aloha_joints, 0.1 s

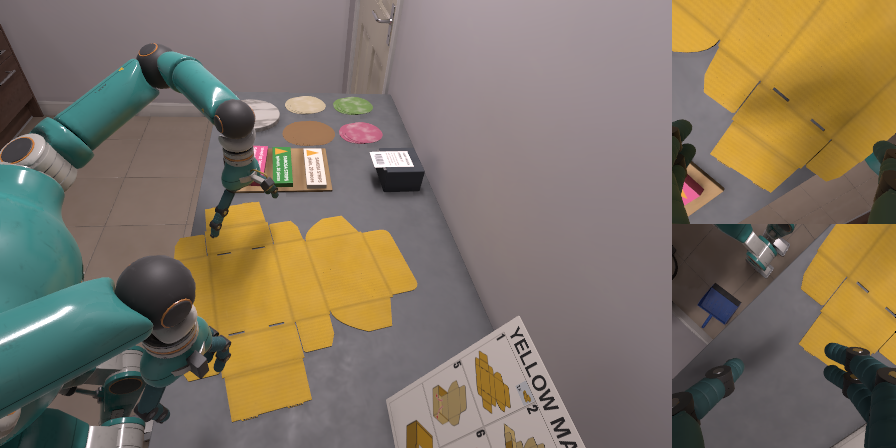R joints 44 146 3 123 -32 75 172, 352 -267 969, -4 6 -100, 77 64 1, 75, tips 0 -46 145, 12 45 147, -12 45 147. L joints 138 68 -86 108 -69 89 -74, 482 137 908, 0 0 -100, -80 -61 0, 126, tips 0 89 137, 12 -87 138, -12 -87 138. Torso joints 312. Base. Camera 434 -552 1537, 26 67 -69, 95 -29 8
[2.404, 1.194, -1.493, 1.890, -1.200, 1.560, -1.287, 1.00, 0.000, 0.089, 0.137, 0.012, -0.087, 0.138, -0.012, -0.087, 0.138, 0.774, 2.555, 0.045, 2.154, -0.554, 1.304, 3.010, 0.59, 0.000, -0.046, 0.145, 0.012, 0.045, 0.147, -0.012, 0.045, 0.147, 0.312, 0.000, 0.000, 0.000]

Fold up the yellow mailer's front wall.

[2.318, 1.301, -1.474, 1.985, -1.255, 1.535, -1.565, 1.00, 0.000, 0.088, 0.137, 0.012, -0.087, 0.138, -0.012, -0.087, 0.138, 0.774, 2.556, 0.045, 2.154, -0.554, 1.304, 3.010, 0.59, 0.000, -0.046, 0.145, 0.012, 0.046, 0.147, -0.012, 0.046, 0.147, 0.312, 0.000, 0.000, 0.000]
